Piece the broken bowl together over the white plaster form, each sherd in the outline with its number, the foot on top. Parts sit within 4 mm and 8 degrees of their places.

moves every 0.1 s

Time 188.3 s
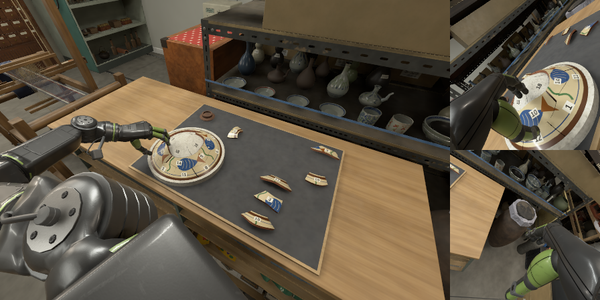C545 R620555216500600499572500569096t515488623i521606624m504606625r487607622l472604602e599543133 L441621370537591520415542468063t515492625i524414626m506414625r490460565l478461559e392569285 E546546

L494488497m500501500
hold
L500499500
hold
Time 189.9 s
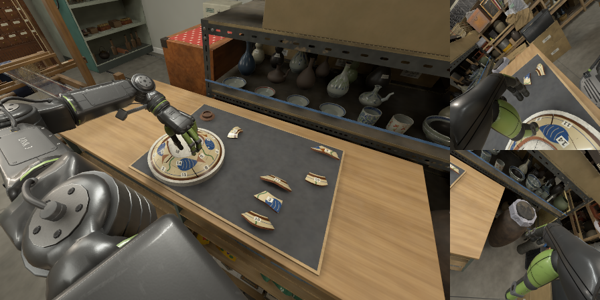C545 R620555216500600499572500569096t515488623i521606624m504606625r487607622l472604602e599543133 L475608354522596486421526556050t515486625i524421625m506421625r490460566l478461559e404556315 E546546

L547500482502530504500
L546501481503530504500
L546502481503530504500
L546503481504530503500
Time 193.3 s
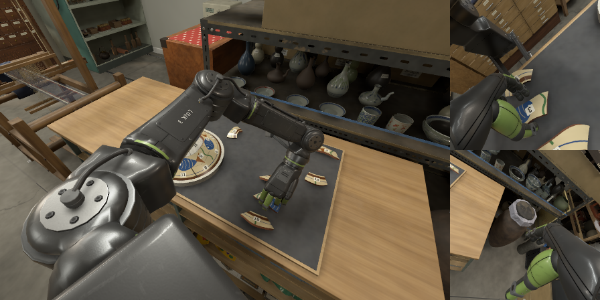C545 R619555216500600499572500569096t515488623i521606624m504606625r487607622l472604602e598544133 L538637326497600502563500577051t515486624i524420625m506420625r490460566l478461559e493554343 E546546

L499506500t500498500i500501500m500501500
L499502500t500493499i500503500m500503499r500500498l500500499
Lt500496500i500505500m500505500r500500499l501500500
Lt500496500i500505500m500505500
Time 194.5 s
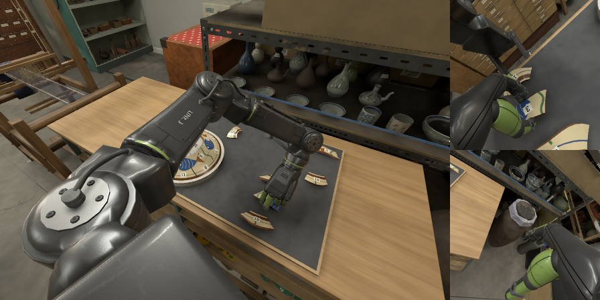C545 R619555216500600499572500569096t515488623i521606624m504606625r487607622l472604602e598544133 L538637326498600502563500577034t515477624i523429625m506428625r490460563l479461556e493554343 E546546

L498480500t501489498r500500497l500500498
L496480502500496500500r500500497l500500498
L493482505501490499500e486488504
L487481513502480499500r500499497l500499498e472486507
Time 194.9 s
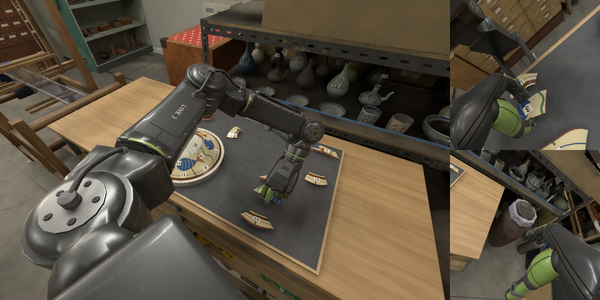C545 R619555216500600499572500569096t515488623i521606624m504606625r487607622l472604602e598544133 L537629327498600503558499582034t515478624i523429625m506429625r490460559l479460554e488550345 E546546

L482480519503471498500e459486508
Re499499499 L478482523504468498500
L476484525504467499500t500488498r500499499l500499499
L476487525504467499500
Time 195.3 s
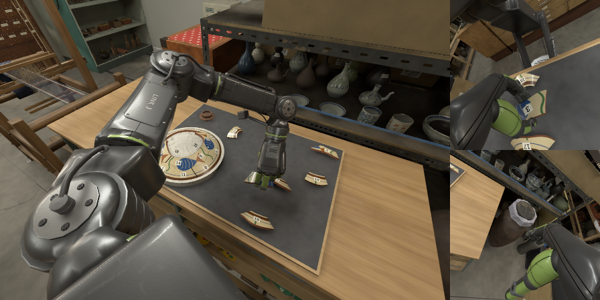C545 R619555216500600499572500569096t515488623i521606624m504606625r487607622l472604602e598543133 L529622337498600507516493598034t515478624i523429625m506429625r490459557l478459552e470544347 E546546

L476489526504467500500
L476490526504467501500r499499499l500500499e457494495
L477491525505467501500e462495494
L477492526505468501500e463497492
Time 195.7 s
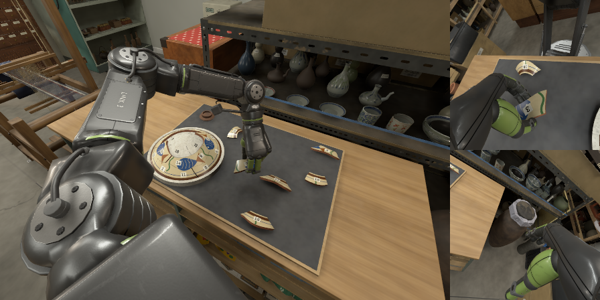C545 R620555216500600499572501569096t515488623i521606624m504606625r487607622l472604602e598543133 L519618348492599512467487593034t515478624i523429625m506429625r490458556l478458551e451543346 E546546

L476493526504468502500e466499491
L476493526503467503500e469500490
L476493527503467503500e472501490
L476494527503467503500e475501490
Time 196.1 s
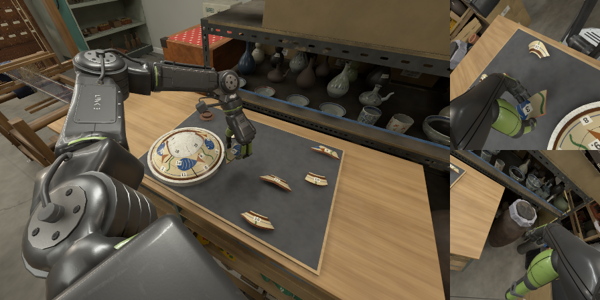C545 R620555216500600499572500569096t515488623i521606624m504606625r487607622l472604602e598543133 L509615360483598511428480566034t515478624i523429625m506429625r490458556l478458551e438543342 E546546

L476495527503467504500e477502490
L476496527502468504500e480507491
L476496527502467504500
L476497528501467505500
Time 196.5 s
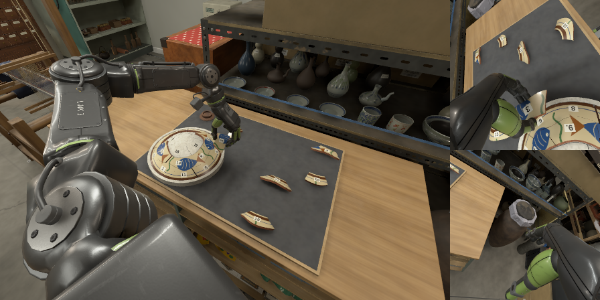C545 R620555216500600499572500569096t515488623i521606624m504606625r487607622l472604602e598543133 L498614372474597503406474524034t515478624i523429625m506429625r490458556l478458551e429545338 E546546

L476497528501467505500
L476498528500467505500
L476498528500467504500
L475499528499467504500
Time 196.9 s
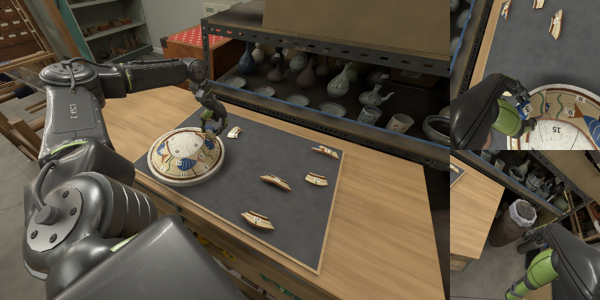C545 R620555216500600499572500569096t515488623i521606624m504606625r487607622l472604602e598543133 L488613384469595489408467477034t515478624i523429625m506429625r490458556l478458551e426546336 E546546

L474501527498467504500
L474502527498467504500
L474503527498467504500
L475505527497468504500
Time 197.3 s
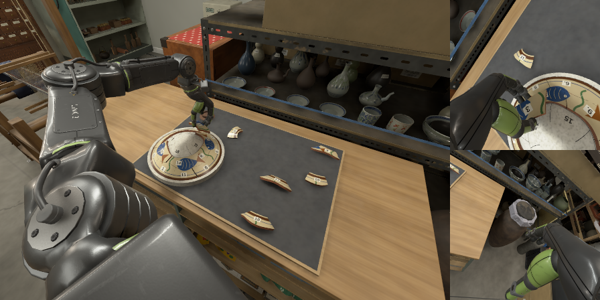C545 R620555216500600499572500569096t515488623i521606624m504606625r487607622l472604602e598543133 L477614395474592471432461438034t515478624i523429625m506429625r490458556l478458551e427546337 E546546

L475507525496468503500
L477511520496467503500
L481514514497469502500
L489512507498477501500
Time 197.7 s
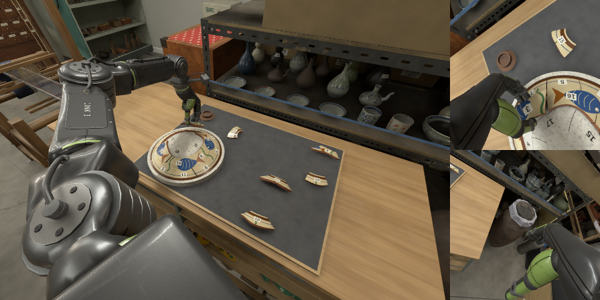C545 R620555216500600499572500569096t515488623i521606624m504606625r487607622l472604602e598543132 L467619404488589456470455416034t515478624i523429625m506429625r490458556l478458551e432547339 E546546

L495508501499485501500
L498504499
hold
L500499499500500500500
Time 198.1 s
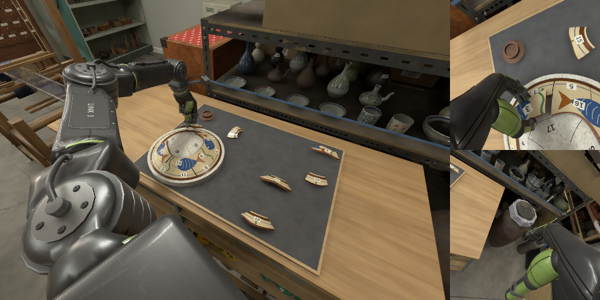C545 R620555216500600499572500569096t515488623i521606624m504606625r487607622l472604602e598543133 L466622405494589454482454413034t515478624i523429625m506429625r490458556l478458551e432548340 E546546

hold
L500499498
L500501496
L499504494
L499506493
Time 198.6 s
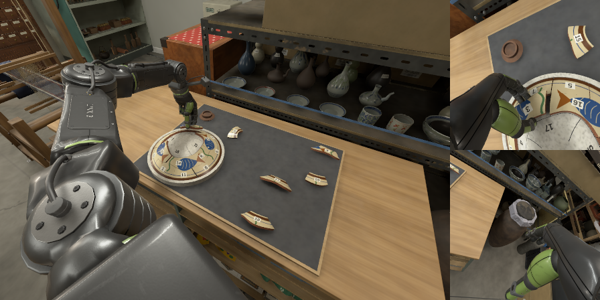C545 R620555216500600499572500569096t515488623i521606624m504606625r487607622l472604602e598543133 L466623403494589454482454413034t515478624i523429625m506429625r490458556l478458551e431548339 E546546

L499506494501500499500
L499503495
L500501497
hold
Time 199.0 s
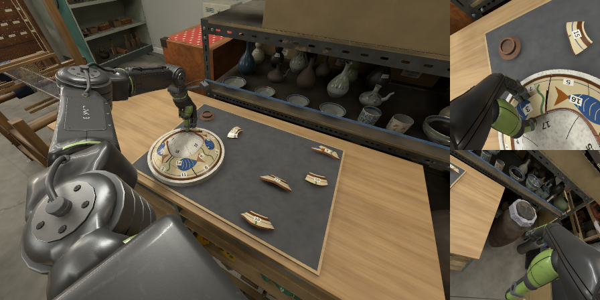C545 R620555216500600499572500569096t515488623i521606624m504606625r487607622l472604602e598543133 L466625402495589455481454413034t515478624i523429625m506429625r490458556l478458551e430549338 E546546

hold
hold
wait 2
L500498498
hold
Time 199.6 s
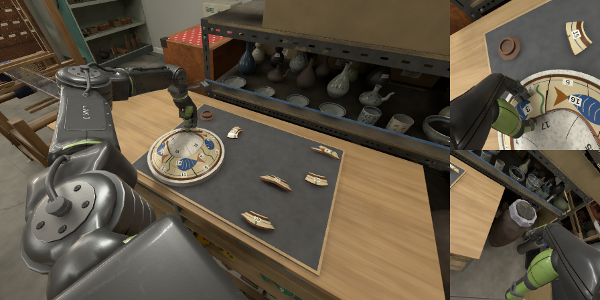C545 R620555216500600499572500569096t515488623i521606624m504606625r487607622l472604602e598543133 L466625401495589455481454413034t515478624i523429625m506429625r490458556l478458551e429549338 E546546

hold
hold
L500499500
hold
L500499500
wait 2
L499499500
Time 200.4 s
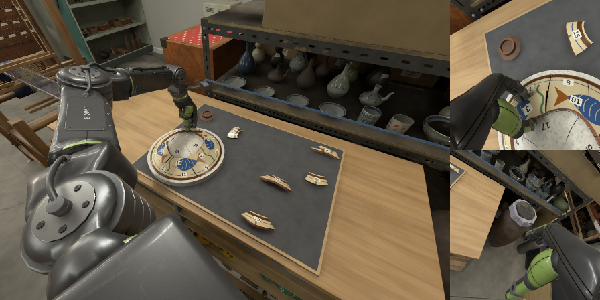C545 R620555216500600499572500569096t515488623i521606624m504606625r487607622l472604602e598543133 L466625402495589455481454413034t515478624i523429625m506429625r490458556l478458551e430549338 E546546

hold
L499499500
hold
hold
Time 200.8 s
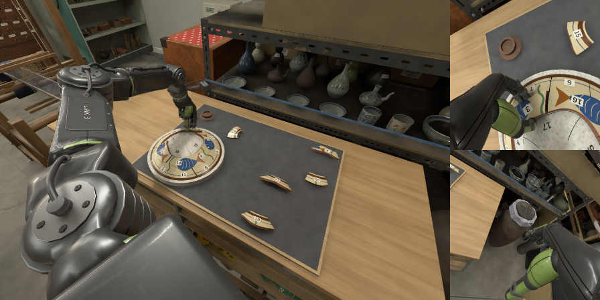C545 R620555216500600499572500569096t515488623i521606624m504606625r487607622l472604602e598543133 L466626402495589455481454413034t515478624i523429625m506429625r490458556l478458551e430549338 E546546

hold
Lt501494499i500503500m500503500
Lt500499500i500501500m500501500
Lt500502500i500498500m500498500
Lt500504500i500496500m500496500
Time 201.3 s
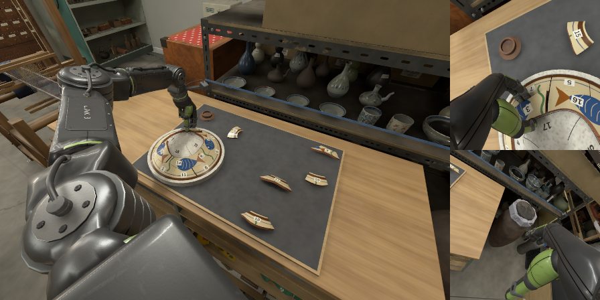C545 R620555216500600499572500569096t515488623i521606624m504606625r487607622l472604602e598543133 L466626402495589455481454413036t515479625i523428626m506428626r490458556l478458551e430549338 E546546

Lt500507500i500493500m500493500r500501502l500501501
Lt500505500r501503503l501503503
Lm500497500r500501506l501502505
Lr500500504
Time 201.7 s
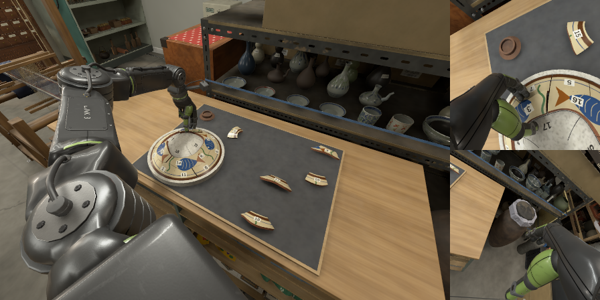C545 R620555216500600499572500569096t515488623i521606624m504606625r487607622l472604602e598543133 L466626402495589455481454413049t515485625i523422626m506421626r490460560l479461554e430549338 E546546

Lr500501503
L500498500r500500502l500500502
L500496501r500500502
L501494502r500500502l500500502
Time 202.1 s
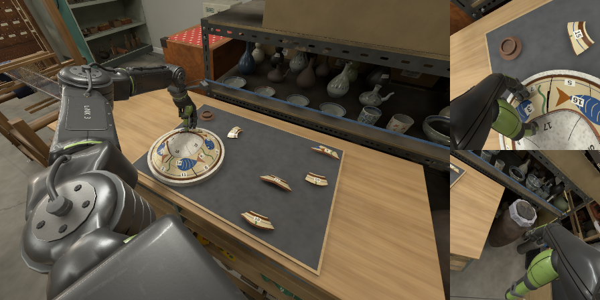C545 R620555216500600499572500569096t515488623i521606624m504606625r487607622l472604602e598543133 L465625403495589455481454413049t515485625i523422626m506421626r490460563l478461557e430549338 E546546

L501491504r500500502
L501488506r500500502l501500502
L501485508e509493504
L501484509
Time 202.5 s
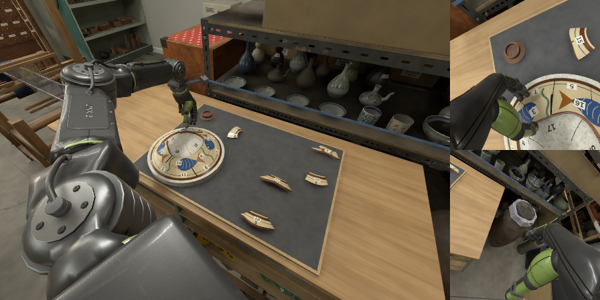C545 R620555216500600499572500569096t515488623i521606624m504606625r487607622l472604602e598543133 L466621405495589455481454413049t515485625i523422626m506421626r490460566l479461559e432547339 E546546

L501487507
hold
L500498500
hold
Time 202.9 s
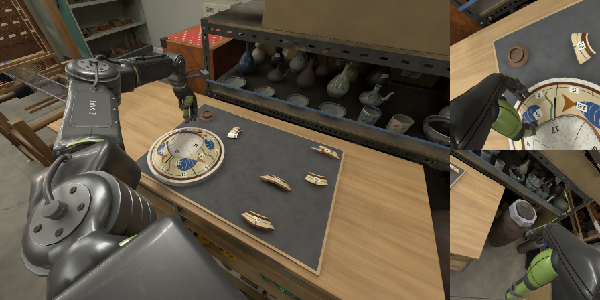C545 R620555216500600499572500569096t515488623i521606624m504606625r487607622l472604602e598543133 L466618407495589455481454413049t515485625i523422626m506421626r490460566l479461559e434546340 E546546

hold
L500501496501500500500t500503500i500497500m500498500
L500503494502500500500
L500504493503500500500t500502500
